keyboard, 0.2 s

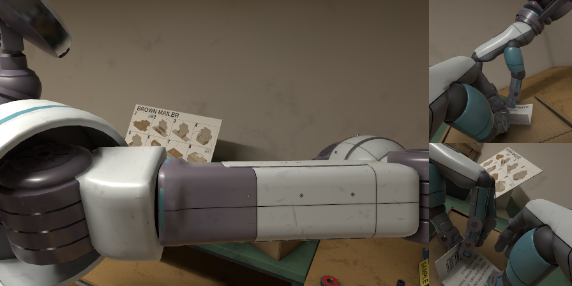R 210 520 944, -15 96 23, -54 -27 80, 36, tips 20 27 154, 30 84 155, 6 83 154. L 159 526 900, 62 78 11, -59 56 -58, 0, tips 22 -49 153, 29 -62 154, 6 -61 153. Base. Camera 1470, 1 34 94, 100 -3 0

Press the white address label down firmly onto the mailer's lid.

R> d19 r3 s24 i2 j1 x1 thumb 0 3 -1 L> index 0 1 0
